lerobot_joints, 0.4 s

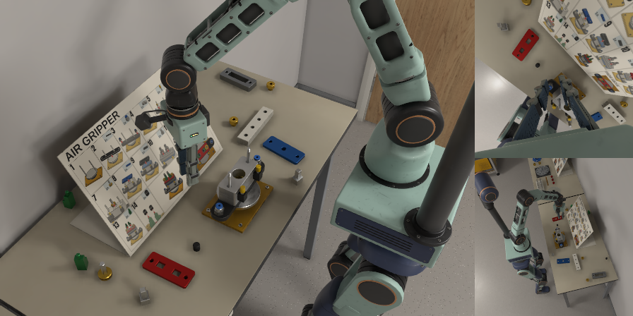R joints -25 24 5 111 -3 46 -28, 420 218 203, -1 0 -100, 86 -51 0, 26. Torso joints 436. Base. Camera -53 844 1054, 34 -61 -72, -87 -50 1
{"j1.pos": -25.2, "j2.pos": 23.9, "j3.pos": 4.8, "j4.pos": 111.1, "j5.pos": -2.7, "j6.pos": 45.5, "j7.pos": -27.5, "grip.pos": 19, "t1.pos": 435.7, "forward.pos": 0.0, "left.pos": 0.0, "turn_left.pos": 0.0}

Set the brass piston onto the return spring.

{"j1.pos": -33.2, "j2.pos": 37.9, "j3.pos": 4.6, "j4.pos": 90.8, "j5.pos": -3.6, "j6.pos": 51.4, "j7.pos": -19.0, "grip.pos": 19, "t1.pos": 435.4, "forward.pos": -0.1, "left.pos": 0.0, "turn_left.pos": 0.0}
